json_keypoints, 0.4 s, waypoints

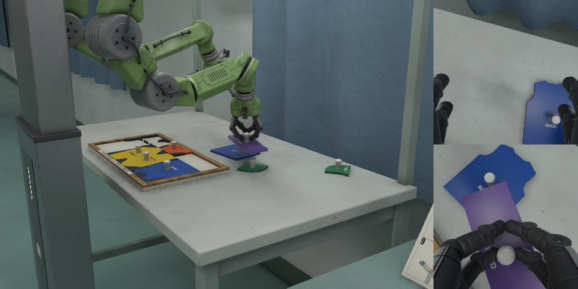R 490 -52 101, 28 37 -88, 81 -59 1, 0, tips 18 -7 146, 18 7 146, -18 16 147, -18 -15 147. L 564 201 187, 44 11 -89, 26 -97 0, 126, tips 18 74 147, 18 -74 147, -18 -74 147, -18 75 147. Base. Camera -359 -1305 491, 49 83 -27, 86 -51 -2
{"right": {"points": [455.5, -96.6, 207.1, 481.7, -46.4, 100.8, 497.8, -58.3, 101.1], "thumb": [18.4, -6.5, 145.8], "index": [18.4, 6.7, 145.9], "middle": [-18.4, 15.8, 146.6], "ring": [-18.4, -15.2, 146.7]}, "left": {"points": [511.2, 187.7, 294.3, 582.9, 130.7, 187.8, 545.3, 271.9, 187.1], "thumb": [18.4, 73.6, 146.7], "index": [18.4, -73.7, 146.7], "middle": [-18.4, -73.9, 146.6], "ring": [-18.4, 74.5, 146.5]}, "base": [0.0, 0.0, 0.000]}

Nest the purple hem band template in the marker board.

{"right": {"points": [344.2, -43.5, 195.1, 356.5, 12.1, 89.0, 374.9, 4.4, 88.9], "thumb": [18.4, -4.7, 145.0], "index": [18.4, 3.6, 144.8], "middle": [-18.4, 9.4, 144.2], "ring": [-18.4, -8.9, 144.4]}, "left": {"points": [511.1, 187.3, 294.6, 582.8, 130.5, 188.1, 545.1, 271.6, 187.5], "thumb": [18.4, 73.8, 147.2], "index": [18.4, -73.8, 146.6], "middle": [-18.4, -74.3, 146.8], "ring": [-18.4, 75.0, 146.3]}, "base": [-0.1, 0.1, 0.000]}
